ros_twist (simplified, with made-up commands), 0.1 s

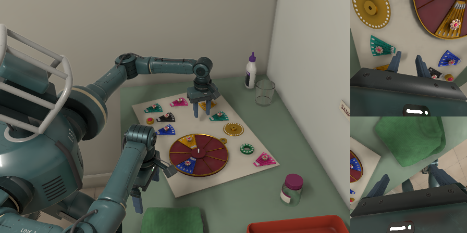R 349 45 153, 0 0 -100, 0 -100 0, 110. L 361 561 59, 0 -2 -100, -79 -62 1, 39. Base. Camera 672 -567 963, -28 73 -62, 94 33 -3

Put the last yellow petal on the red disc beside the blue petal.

right_twist: {linear: {x: 0.000, y: 0.000, z: 0.000}, angular: {x: 0.00, y: 0.00, z: 0.00}}
right_gripper: {position: 0.110}
left_twist: {linear: {x: -0.019, y: 0.232, z: 0.000}, angular: {x: 0.00, y: 0.00, z: 0.00}}
left_gripper: {position: 0.039}
cmd_vel: {linear: {x: 0.000, y: 0.000}, angular: {z: 0.00}}
